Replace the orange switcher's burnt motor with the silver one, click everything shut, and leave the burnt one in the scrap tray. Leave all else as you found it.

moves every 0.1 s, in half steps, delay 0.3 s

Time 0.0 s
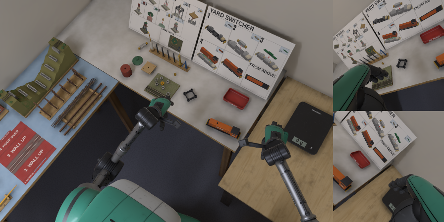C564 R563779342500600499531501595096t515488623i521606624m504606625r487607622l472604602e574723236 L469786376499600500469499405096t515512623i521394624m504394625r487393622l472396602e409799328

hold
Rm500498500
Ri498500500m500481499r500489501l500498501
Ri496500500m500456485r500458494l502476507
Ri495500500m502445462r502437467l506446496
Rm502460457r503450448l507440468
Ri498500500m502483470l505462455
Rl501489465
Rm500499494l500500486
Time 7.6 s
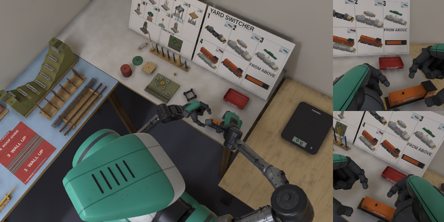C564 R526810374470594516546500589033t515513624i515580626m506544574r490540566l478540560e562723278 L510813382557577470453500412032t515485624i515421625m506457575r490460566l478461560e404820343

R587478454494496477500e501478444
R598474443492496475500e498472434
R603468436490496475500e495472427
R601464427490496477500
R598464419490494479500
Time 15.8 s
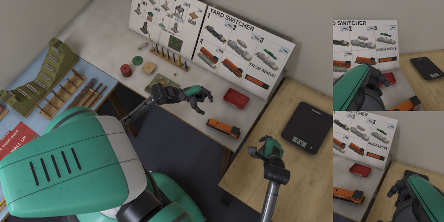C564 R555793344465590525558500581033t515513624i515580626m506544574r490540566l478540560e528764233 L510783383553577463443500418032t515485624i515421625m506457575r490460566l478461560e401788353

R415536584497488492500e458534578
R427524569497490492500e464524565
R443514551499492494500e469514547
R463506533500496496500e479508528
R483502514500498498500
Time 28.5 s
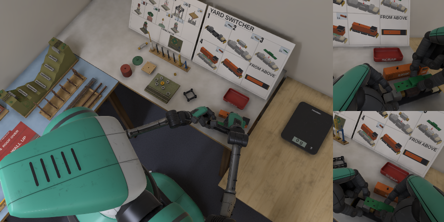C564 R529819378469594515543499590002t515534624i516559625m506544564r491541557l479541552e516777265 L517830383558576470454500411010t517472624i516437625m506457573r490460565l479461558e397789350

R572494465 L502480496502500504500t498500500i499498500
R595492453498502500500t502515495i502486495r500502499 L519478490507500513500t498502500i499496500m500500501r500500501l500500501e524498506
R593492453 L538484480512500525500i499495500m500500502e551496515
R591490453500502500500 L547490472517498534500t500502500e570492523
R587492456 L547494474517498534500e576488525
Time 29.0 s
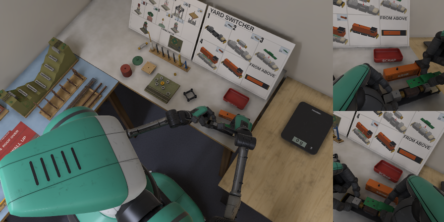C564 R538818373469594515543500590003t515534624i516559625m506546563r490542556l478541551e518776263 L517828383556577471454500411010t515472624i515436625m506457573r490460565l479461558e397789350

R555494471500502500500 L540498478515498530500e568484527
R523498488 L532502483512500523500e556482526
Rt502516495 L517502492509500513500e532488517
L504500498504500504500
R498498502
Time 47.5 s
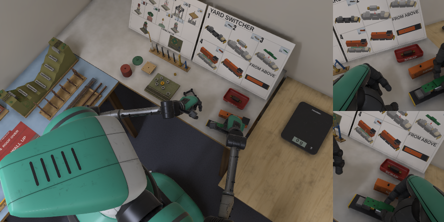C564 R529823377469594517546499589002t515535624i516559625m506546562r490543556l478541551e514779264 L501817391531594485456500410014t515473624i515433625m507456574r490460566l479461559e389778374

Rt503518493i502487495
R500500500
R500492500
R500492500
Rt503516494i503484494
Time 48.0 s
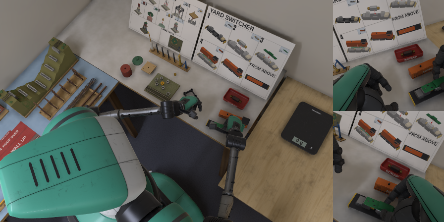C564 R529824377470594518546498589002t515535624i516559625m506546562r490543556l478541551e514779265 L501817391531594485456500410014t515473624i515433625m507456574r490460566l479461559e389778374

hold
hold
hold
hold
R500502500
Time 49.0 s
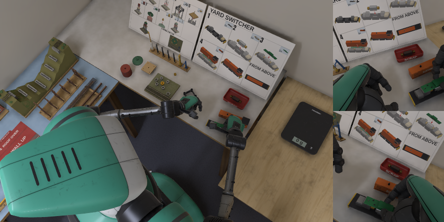C564 R529824377469594518546498589002t516536623i516560625m506546562r490543556l478541551e514779264 L501817391531594485456500410014t515473624i515433625m507456574r490460566l479461559e389778374

hold
hold
R500504500
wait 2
Rt501512496i501489497
R500506500t500504499i500496499
R500504498t500499500i500501500
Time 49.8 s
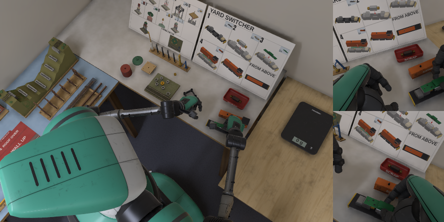C564 R529824377470594518546498589002t516536623i516560625m506546562r490543556l478541551e514779265 L501817391531594485456500410014t515473624i515433625m507456574r490460566l479461559e389778374

R498500498t500499500i500501500
R500486500t500499500i500502500
R506470505t501499500i500503500
R528462527500498500500t500494500i500506500m500500502r500499501l500499501 L500498500
R551472549498496500500t500488500i500510500m500497504r500500503l500499504
R564500564498494500500i499508500m500499504r500499504l500499503
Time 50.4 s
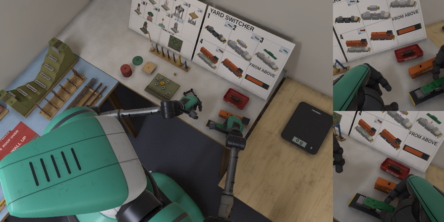C564 R529824377469594517546499589005t515533624i516562626m506546562r490543556l478541551e514779264 L501817391531594485456500410014t515473624i515433625m507456574r490460566l479461559e389778374

R560530560498496500500m500498508r500497505l501499506
R539550536m500500506r500497504
R517552514m500500506r500498504l501499504
R502536498t500499501m500500502r500500502
R498514498m500500502r500500502l500500501
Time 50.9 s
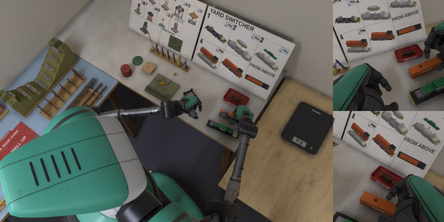C564 R540821388469594515543500590021t515522624i515572626m506543568r490541560l478540555e518772279 L501817391531594485456500410014t515473624i515433625m507456574r490460566l479461559e389778374

hold
Rr500501502
hold
R498500502t500506500i500494500
R498500504498500500500
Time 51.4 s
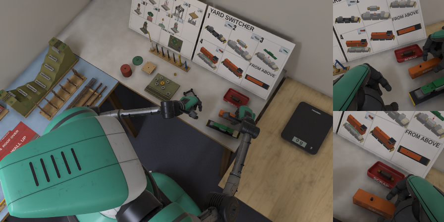C564 R542828390469594515543500590022t515520625i515573626m506543574r490539565l479539559e517770283 L501817391531594485456500410014t515473624i515433625m507456574r490460566l479461559e389778374

R496500504t500506500i500494500
R498500504t499505500i500494500
Rt499505500i500494500
Rt500505500i501493500
Rt501504499i501495499
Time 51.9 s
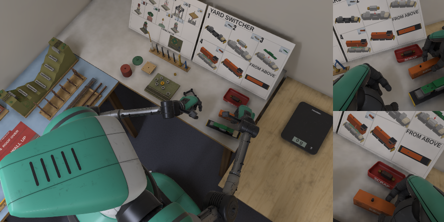C564 R542829391469594514543500590014t515526625i515568626m506543574r490540566l479539560e517770284 L501817391531594485456500410014t515473624i515433625m507456574r490460566l479461559e389778374

Rt501510497i501490497m500500498r500500498l500500498
R500488498t501516495i502485494m500500497r500500497l501500497
R500466498t501517494i502484494m500500497r500500497
R500446498t502518494i503483494m500500497r500500497l501501497
R496440498t502517495m500500497r500500497
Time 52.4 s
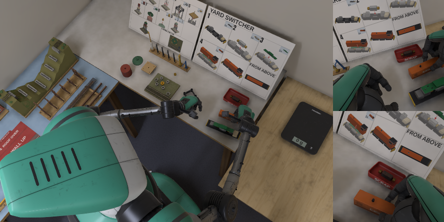C564 R542829391469594514543500590009t515529625i515563626m506543574r490540566l479539559e516770284 L501817391531594485456500410014t515473624i515433625m507456574r490460566l479461559e389778374

R480448482500500500500m500500497r500500497l500500498
R454466453m500500497r500500497l500500498e504524434
R438488436e496534417
R440502438m500500497r500501497l500501498e489530425
R456508458502500502500e489520451
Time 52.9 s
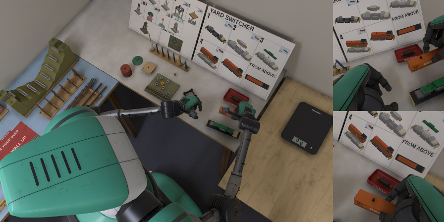C564 R541817390470594515544500590008t515529624i515563625m506543569r490540561l479540555e519771280 L501817391531594485456500410014t515473624i515433625m507456574r490460566l479461559e389778374

R478506480m500500497l500501498
Rm500501498r499501499
hold
hold
R498504498498500496500m500501499r500501499
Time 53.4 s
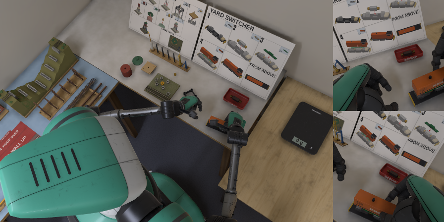C564 R529817377470594516544499590008t515529624i516563625m507544565r490541557l479541552e517777265 L501816391531594485456500410014t515473624i515433625m507456574r490460566l479461559e389778374

R496506498497502492500
R496506498
R498506500
R500512500500500498500
R500520500
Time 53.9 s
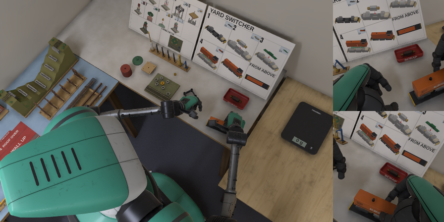C564 R529818377472595515544499590009t515529624i515563625m507545563r490542556l478541551e517777265 L501817391531594485456500410014t515473624i515433625m507456574r490460566l479461559e389778374

R500522500
R500522500
R500514500
hold
hold
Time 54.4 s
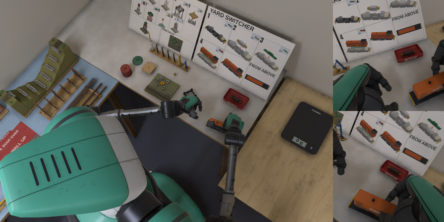C564 R529821377473595515545499589009t515529624i515563625m507545562r490542556l478541551e516777265 L501817391531594485456500410014t515473624i515433625m507456574r490460566l479461559e389778374

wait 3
R500498500
hold
hold
R500508500t502522493i503479493
R500518500i504478492l500501500
R500526500t503523493i504478492
R500528498
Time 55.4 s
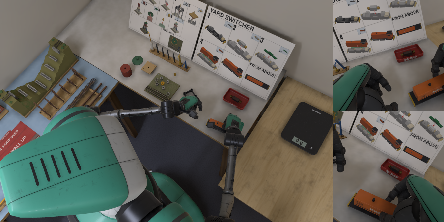C564 R529823377474595515545499589009t515529624i515563625m507545562r490542556l478541551e515778265 L501817391531594485456500410014t515473624i515433625m507456574r490460566l479461559e389778374

R498528498
R498522498
R498512500
R498500498
R498492498
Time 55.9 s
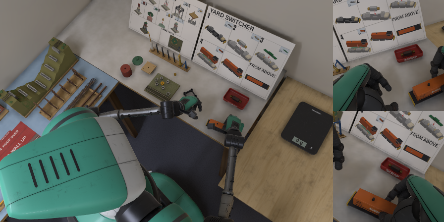C564 R529825377474595516545497589009t516529624i516562625m507545562r490543556l478542551e515778265 L501816390531594485456500410014t515473624i515433625m507456574r490460566l479461559e389778374

R498488500
R498486500
hold
hold
hold
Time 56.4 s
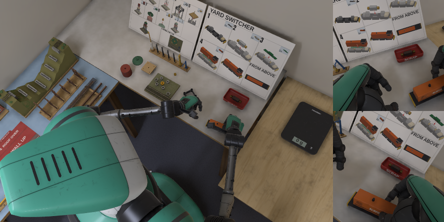C564 R529824377473595514545499589009t516530625i516562626m507545562r490543556l478542551e515778265 L501817391531594485456500410014t515473624i515433625m507456574r490460566l479461559e389778374

hold
R500504500
R500508500
hold
hold
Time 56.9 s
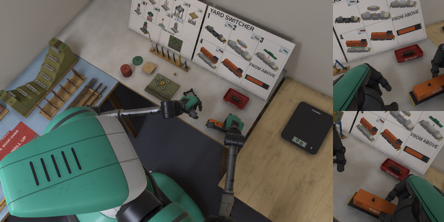C564 R529823377474595515545499589009t516530625i516563626m507545562r490543556l478542551e515778265 L501817391531594485456500410014t515473624i515433625m507456574r490460566l479461559e389778374

hold
R500500500t501512497i501488497 Lt500506500i500494500
Rt499500500i500499500 Lt500510500i500490500
Rt500499500i500501500
R500494500t500499500i500501500 L498498500
R500474500t500499500i500502500 L496488504i500499500
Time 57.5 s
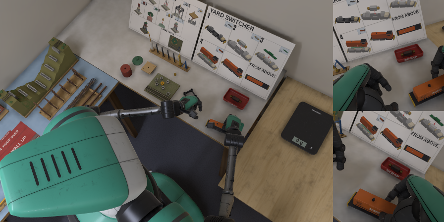C564 R529825377474595515545499589009t516529625i516563626m507545562r490543556l478542551e515778265 L501817391531594485456500410015t515474624i515432625m507456574r490460566l479461559e389778374

R502450496t500498500i500502500 L489476507
R512440477t500493499i500508499m500499504r500500503l501498502 L487468509
R523442454t500489499i500511499m500498507r500499504l500499503 L485468509
R530446441t500492500m500499508r500497504l501498505 L487468507
R530446441t500496500i499505500m500500506r500498505l500499503 L487468507
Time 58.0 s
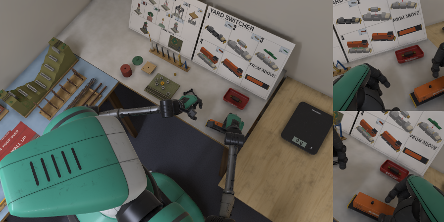C564 R529820377474595515545498589014t515526625i516565626m507545562r490543556l478542551e516777265 L500814392531594485456500410028t515483624i515423625m507456574r490460566l479461559e389778374

R530448441m500500505r500499505 L487468509
R527450444r500500504l500500502 L487470509
R520466464 L491480507
Rr500500502
Rl500500502
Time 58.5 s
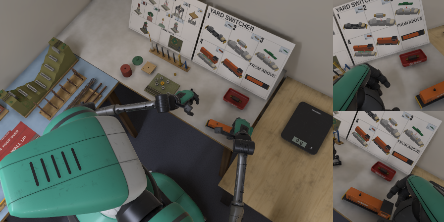C564 R536806364474595515545498589028t515517625i515577625m507544572r490540563l478540556e521774253 L497807393531594485456500410028t515483624i515423625m507456574r490460566l479461559e386775377

L500500500
hold
hold
Rl501499501
hold
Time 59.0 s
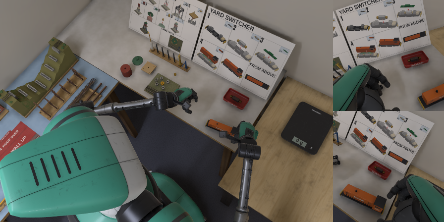C564 R538802360474595515545499589028t515517624i515577625m507543574r490540566l478540558e523773249 L495804394531594485456500410028t515483624i515423625m507456574r490460566l479461559e385775378

hold
hold
hold
hold
hold
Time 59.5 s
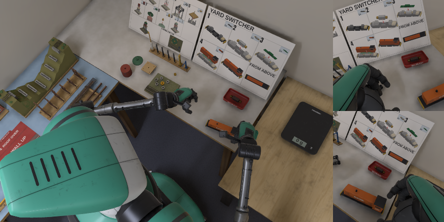C564 R538802360474595515545499589028t515517624i515577625m507543574r490540566l479539560e523773249 L495804394531594485456500410028t515483624i515423625m507456574r490460566l479461559e385775378

hold
hold
hold
hold
hold
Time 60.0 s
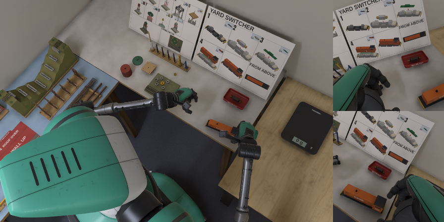C564 R538802360474595515545499589028t515517624i515577625m507543574r490540566l479539560e523773249 L495804394531594485456500410028t515483624i515423625m507456574r490460566l479461559e385775378

done
